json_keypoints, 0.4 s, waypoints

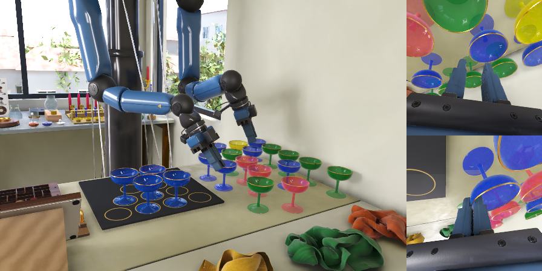R 529 62 739, 49 34 -80, -33 93 19, 7. L 453 270 792, 16 40 -90, -68 70 19, 28. Base. Camera 1281 -541 1070, -79 56 -24, 57 82 4
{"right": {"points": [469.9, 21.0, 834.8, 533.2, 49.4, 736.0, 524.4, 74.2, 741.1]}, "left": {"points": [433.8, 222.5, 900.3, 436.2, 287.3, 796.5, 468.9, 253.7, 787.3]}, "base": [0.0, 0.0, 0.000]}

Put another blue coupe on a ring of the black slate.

{"right": {"points": [470.6, 4.3, 912.6, 533.4, 34.0, 814.3, 527.4, 52.7, 818.1]}, "base": [-0.1, -0.1, 0.000]}
